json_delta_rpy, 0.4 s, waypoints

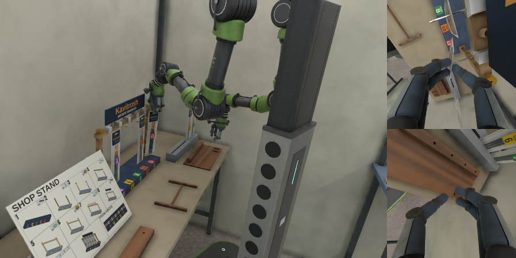R 398 -243 150, 38 -17 -91, 75 -52 41, 13, tips 0 -16 146, 12 15 147, -12 15 147. L 545 110 328, 5 1 -100, 100 -2 5, 0, tips 0 8 146, 12 -9 147, -12 -9 147. Base. Camera -512 1090 794, 59 -73 -36, -75 -65 10

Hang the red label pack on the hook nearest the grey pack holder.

{"right": {"position": {"x": 0.0, "y": 0.6, "z": 0.1}, "rotation": {"roll": 0.3, "pitch": 0.0, "yaw": 0.0}, "thumb": {"thumb_x": 0.0, "thumb_y": -0.2, "thumb_z": 0.1}, "index": {"index_x": 0.0, "index_y": 0.6, "index_z": -0.2}, "middle": {"middle_x": 0.0, "middle_y": 0.2, "middle_z": -1.0}}, "left": {"rotation": {"roll": -0.2, "pitch": 0.6, "yaw": 0.2}, "grip": 0.12, "thumb": {"thumb_x": 0.0, "thumb_y": 8.5, "thumb_z": -0.1}, "index": {"index_x": 0.0, "index_y": -5.7, "index_z": 0.0}, "middle": {"middle_x": 0.0, "middle_y": -5.6, "middle_z": 0.0}}}
